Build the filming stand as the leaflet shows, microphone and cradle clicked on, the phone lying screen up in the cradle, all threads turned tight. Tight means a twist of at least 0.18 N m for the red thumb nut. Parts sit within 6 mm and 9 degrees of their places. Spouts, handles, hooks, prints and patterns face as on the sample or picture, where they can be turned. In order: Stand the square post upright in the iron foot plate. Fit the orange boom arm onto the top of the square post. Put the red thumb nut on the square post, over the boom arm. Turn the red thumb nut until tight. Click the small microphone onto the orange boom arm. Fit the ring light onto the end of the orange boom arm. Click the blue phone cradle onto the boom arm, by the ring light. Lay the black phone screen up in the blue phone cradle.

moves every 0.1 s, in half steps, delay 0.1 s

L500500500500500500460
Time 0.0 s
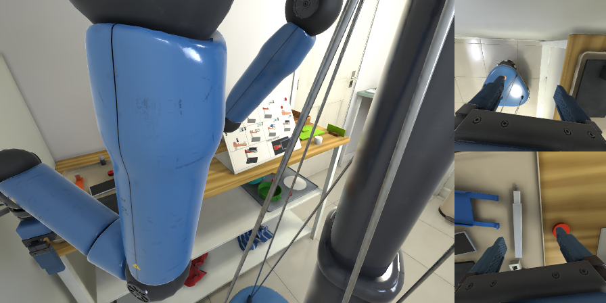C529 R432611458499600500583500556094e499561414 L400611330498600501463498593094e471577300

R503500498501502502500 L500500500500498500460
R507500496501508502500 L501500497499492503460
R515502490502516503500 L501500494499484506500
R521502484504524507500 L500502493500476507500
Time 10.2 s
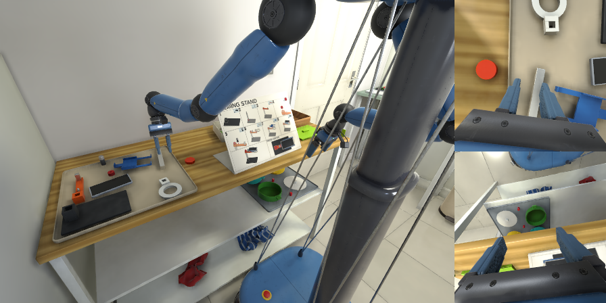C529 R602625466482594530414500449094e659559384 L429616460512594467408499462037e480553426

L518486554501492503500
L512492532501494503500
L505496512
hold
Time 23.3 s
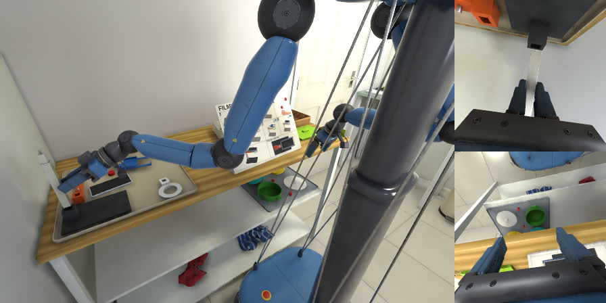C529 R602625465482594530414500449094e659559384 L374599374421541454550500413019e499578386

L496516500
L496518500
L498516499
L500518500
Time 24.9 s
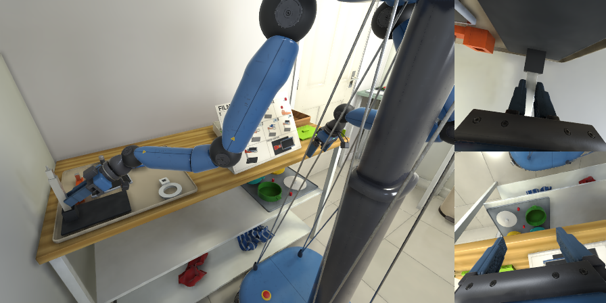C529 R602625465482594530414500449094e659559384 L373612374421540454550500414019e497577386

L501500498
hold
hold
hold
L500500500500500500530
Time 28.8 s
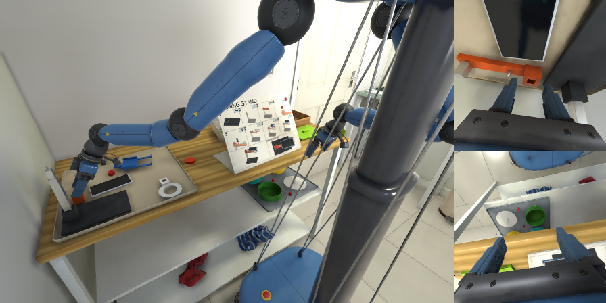C529 R602625465482594530414500449094e659559384 L363624396451582471551500414049e466556395

L497510498
hold
hold
hold
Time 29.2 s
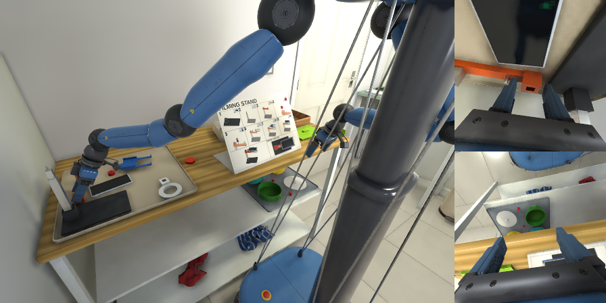C529 R602625465482594530414500449094e659559384 L362626395451582471551500414049e465555395

hold
L500500500500500500460
L500500500500500500460
L500500500500500500460
L500498500500500500460
L500498500500500500468
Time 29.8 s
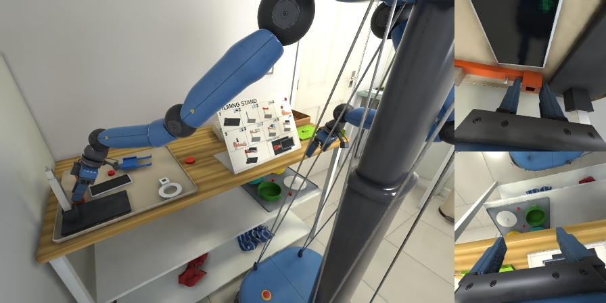C529 R602625465482594530414500449094e659559384 L362626395451582471551500414031e465555395

hold
L500492500
L500480500
L501462498499504497500
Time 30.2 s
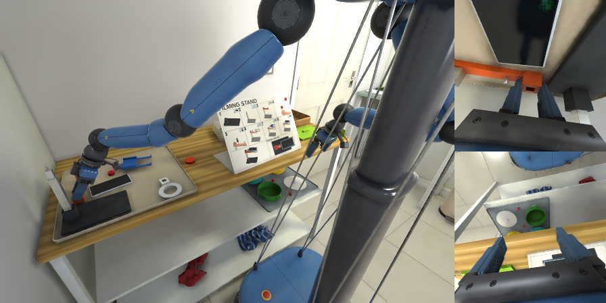C529 R602625465482594530414500449094e659559384 L362625395451582471550500414031e466556394

L501442498500510496500
L502428497500518491500
L501422494500530488500
L499424493500540484500
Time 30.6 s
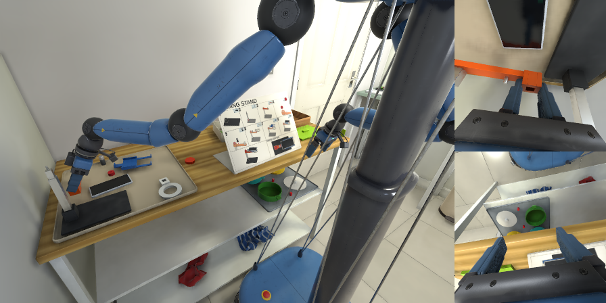C529 R602625465482594530414500449094e659559384 L362612395452585476541497409031e468559392

L500426491499548481500
L501426489500554484500
L502426488502556488500
L502424485505556491500
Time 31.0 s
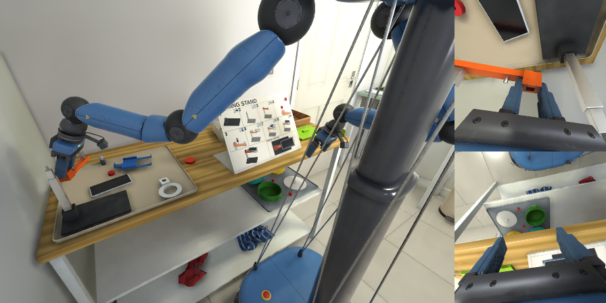C529 R602625465482594530414500449094e659559384 L362596393457590493504494400031e465557386

L504422481507556495500
L507422479510556499500
L509424475510556503500
L511430472510556506500
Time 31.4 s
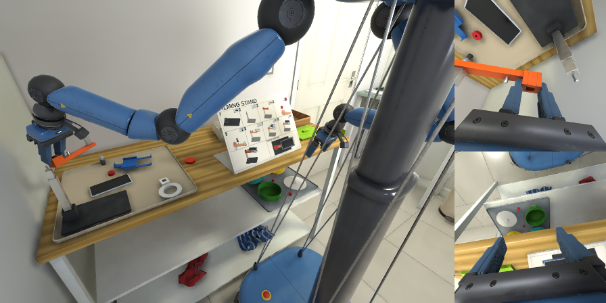C529 R602625465482594530414500449094e659559384 L363579389461591516462500408031e461552378

L514440467511556509500
L519458462510554510500
L522476460509548509500
L523494463509540509500
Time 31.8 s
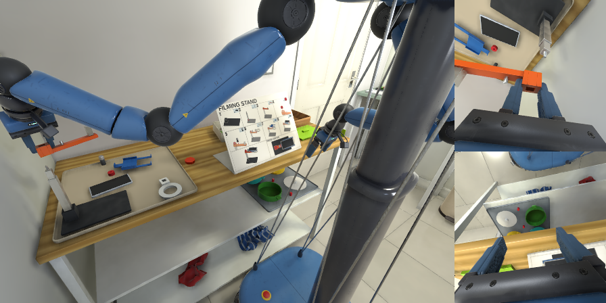C529 R602625465482594530414500449094e659559384 L366569382465587536431502428031e459550371

L519506470507532508500
L514514478505524507500
L509516489503512504500
L505514496500504500500
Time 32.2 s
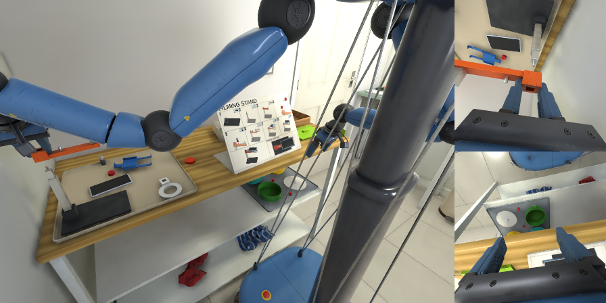C529 R602625465482594530414500449094e659559384 L371569375471582549414500449031e461550363

L501506498500502500500
hold
hold
hold
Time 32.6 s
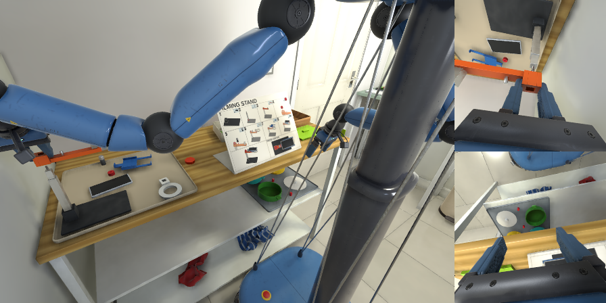C529 R602625465482594530414500449094e659559384 L371571375471582549413500450031e461550363

hold
L500508500
L498518499501500498500
L498524499
L501524498
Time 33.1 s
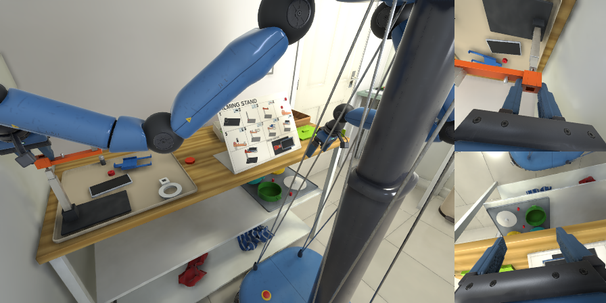C529 R602625465482594530414500449094e659559384 L371574375472582550414501450031e461550363

L503522499
L500518500
L500520500
L502524501
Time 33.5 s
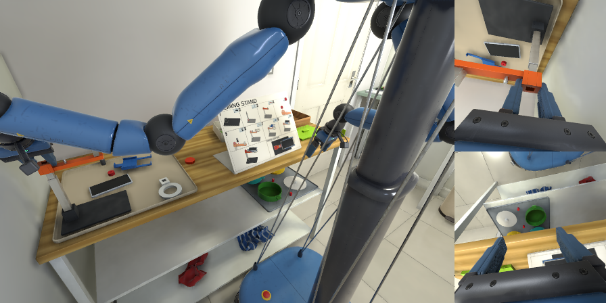C529 R602625465482594530414500449094e659559384 L371579375472582550413501450031e462552363

L502526501
L500524500
L501514498
hold
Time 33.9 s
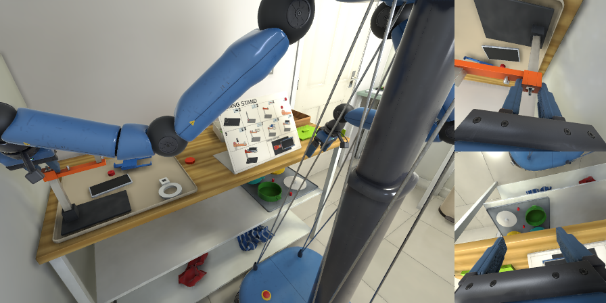C529 R602625465482594530414500449094e659559384 L371584375472582550413501450031e463553364

hold
hold
L500502500500500500518
hold
hold
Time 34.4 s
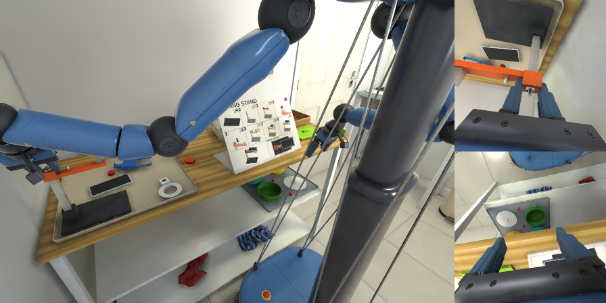C529 R602625465482594530414500449094e659559384 L371584375471582550414500450032e464553364

hold
L500496500
L501486498
L505474496500498500500
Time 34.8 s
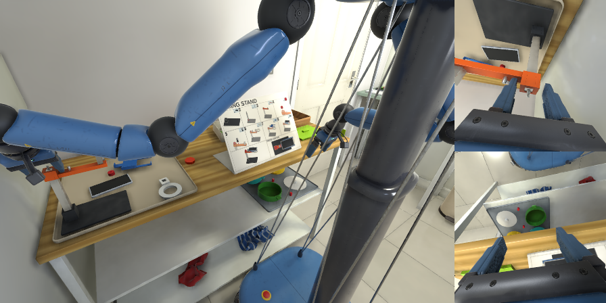C529 R602625465482594530414500449094e659559384 L371584374472582550413501450049e463553363

L506462501498494499500
L504456514497490496500
L495464538496482495500
L489482565495476497500
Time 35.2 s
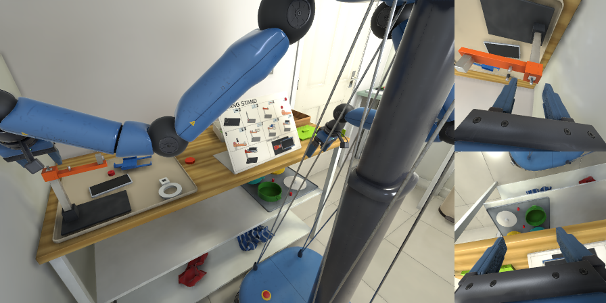C529 R602625465482594531414500449094e659559384 L372576376470583547417501444049e463553366

L487504584495470497500
L487520593496466495500
L493534595496466495500
L501546588497466496500
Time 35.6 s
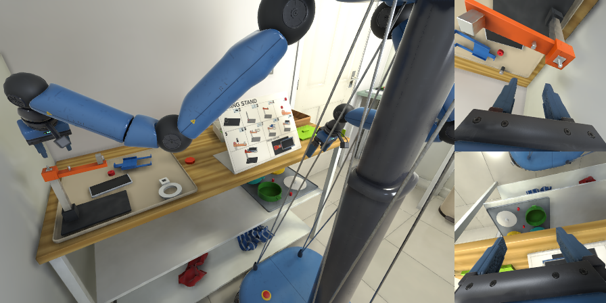C529 R602625466482594530414500449094e659559384 L369577395463586535432501427049e465557378

L507554582498466499500
L511560579500466500500
L515562575502466501500
L517562572501464503500
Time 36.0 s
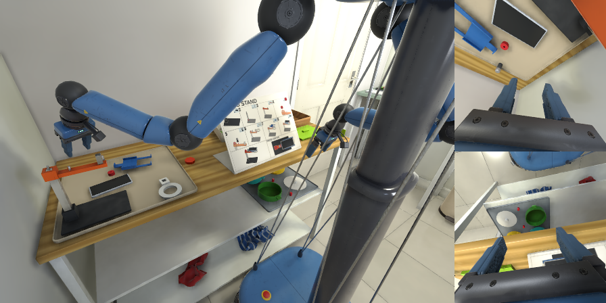C529 R602625465482594530414500449094e659559384 L370590413456587524453501412049e473563389

L516560566499464506500
L516558562501466507500
L517560555502466508500
L514560549501468510500
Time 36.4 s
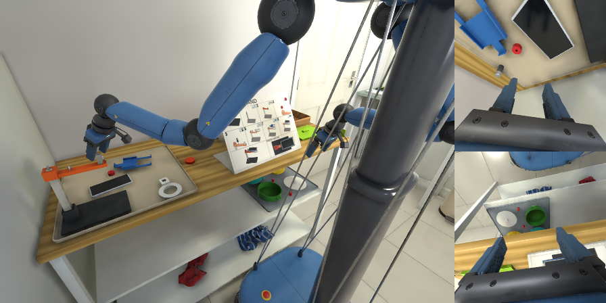C529 R602625466482594530414500449094e659559384 L374603427448585511478500402049e480567397

L508562539501476510500
L500558530502484508500
L496544516503490504500
L496528507
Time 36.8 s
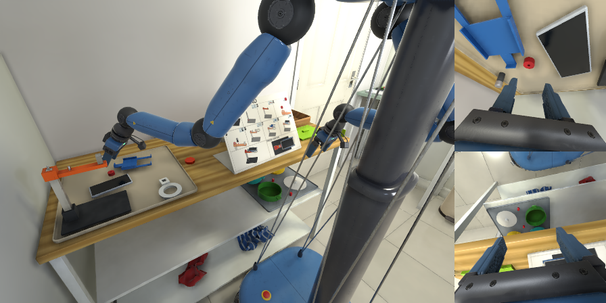C529 R602625466482594530414500449094e659559384 L375615434442581503494500400049e483567400

L497514501500498500500
hold
hold
hold
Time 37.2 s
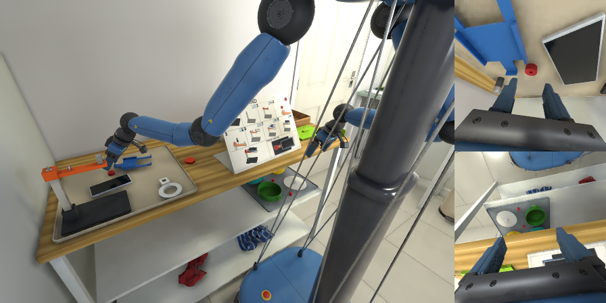C529 R602625465482594530414500449094e659559384 L375619435441581502497500400049e482567401

L500500500500500500484
hold
hold
hold
hold
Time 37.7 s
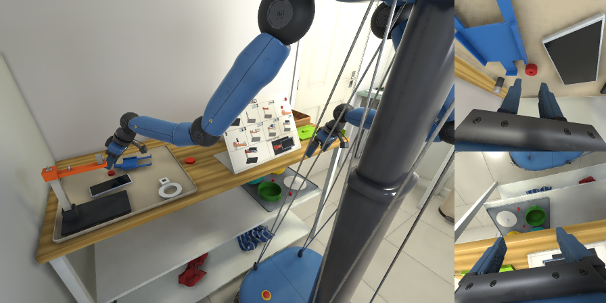C529 R602625465482594530414500449094e659559384 L375619435441581502497500400033e482567401

hold
L500506500
L496518500
L491528500
L488534500500502500500
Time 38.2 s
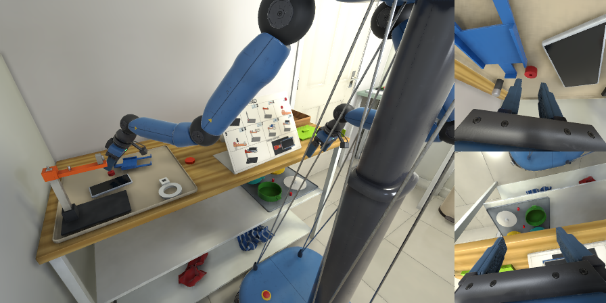C529 R602625465482594530414500449094e659559384 L374623435441581502497500400033e480566402

L488534500
L493528501
L496516500
hold
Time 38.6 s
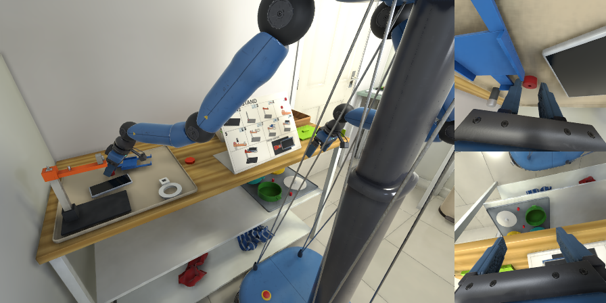C529 R602625465482594530414500449094e659559384 L372629436441581502496500400033e477563402

hold
hold
L502500501500500500492
hold
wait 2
